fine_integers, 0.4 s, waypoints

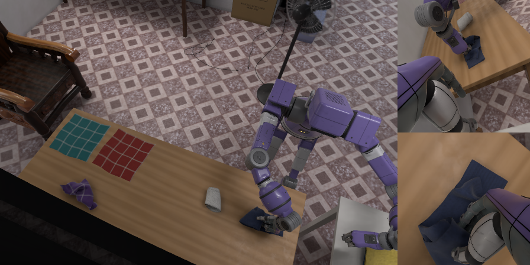R 550 -46 843, 3 -78 -62, -3 62 -79, 28, tips 15 25 124, 24 68 125, 6 69 125, -10 40 66. L 501 317 972, 1 0 -100, -26 97 0, 24, tips 15 -19 124, 15 -74 125, 7 -43 74, -10 -40 66. Base. Camera 964 -211 2184, -47 -21 -86, -43 90 1
54959,-4604,84299,-602,28102,-13630,2793,1477,2536,12443,2388,6807,12508,604,6850,12511,-998,4017,6579,50103,31731,97169,-4139,31086,15,2417,1487,-1933,12423,1497,-7391,12542,656,-4309,7429,-999,-4005,6582,0,0,0

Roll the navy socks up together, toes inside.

54854,-3572,84882,-598,28102,-13636,3480,1478,2037,12444,2379,7359,12574,604,7350,12511,-999,4090,6543,50166,31709,97161,-4018,31141,53,2462,1473,-1906,12398,1491,-7359,12539,654,-4315,7445,-1001,-4004,6592,5,47,0
